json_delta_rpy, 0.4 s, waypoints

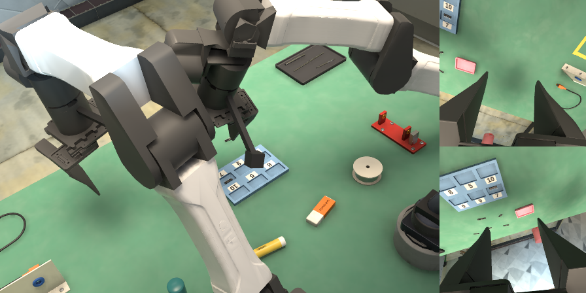R 327 152 126, 45 9 -89, 10 98 15, 75. L 374 320 154, -4 -6 -100, -9 99 -5, 75. Camera -164 480 706, 58 -40 -71, -66 -75 -12

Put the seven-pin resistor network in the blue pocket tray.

{"done": true}
